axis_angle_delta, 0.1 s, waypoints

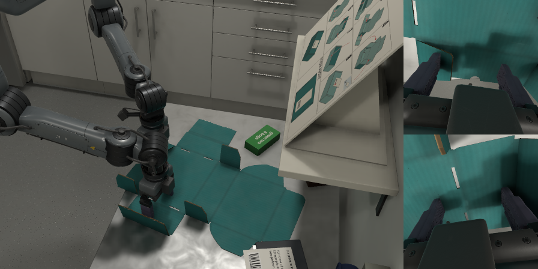R 425 -116 15, 1 0 -100, 2 -100 0, 94. L 328 22 38, 0 -3 -100, 2 -100 3, 94. Base. Camera 879 -753 990, -33 65 -68, 89 46 1

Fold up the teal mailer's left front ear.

right position: -0.5 0.0 -1.1; rotation: -0.32 0.93 -0.16 0.2
left position: 0.5 2.0 1.0; rotation: -0.95 -0.16 0.26 1.1
base: 0.0 0.0 0.0
